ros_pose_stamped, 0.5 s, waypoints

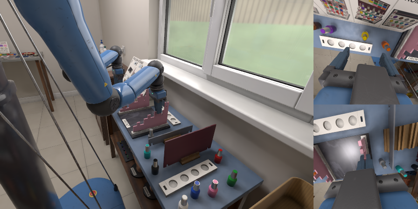R 473 24 121, 12 0 -99, 1 -100 0, 6. L 379 425 131, 0 0 -100, 0 -100 0, 94. Base. Camera 112 -607 535, 43 78 -46, 88 -47 3
right_pose: {position: {x: 0.4734, y: 0.0238, z: 0.1207}, orientation: {x: 0.998, y: 0.003, z: 0.060, w: 0.002}}
right_gripper: {position: 0.0056}
left_pose: {position: {x: 0.3787, y: 0.4252, z: 0.1312}, orientation: {x: 1.000, y: 0.000, z: 0.000, w: 0.000}}
left_gripper: {position: 0.0940}
base: {forward: 0.0000, left: 0.0000, turn_left: 0.000}

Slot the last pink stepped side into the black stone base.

right_pose: {position: {x: 0.4702, y: 0.0240, z: 0.1093}, orientation: {x: 0.997, y: 0.002, z: 0.079, w: 0.001}}
right_gripper: {position: 0.0000}
left_pose: {position: {x: 0.3783, y: 0.4251, z: 0.1314}, orientation: {x: 1.000, y: 0.000, z: 0.000, w: 0.000}}
base: {forward: 0.0001, left: -0.0001, turn_left: 0.000}
